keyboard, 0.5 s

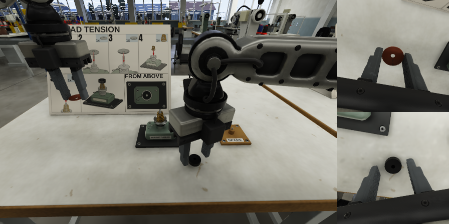R 60 251 207, 0 100 0, 92 0 40, 45. L -235 157 319, 0 100 0, 100 0 2, 34. Base. Head 11 33. Camera 279, 0 55 83, 100 0 0

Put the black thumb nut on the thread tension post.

R> f11 L> x5
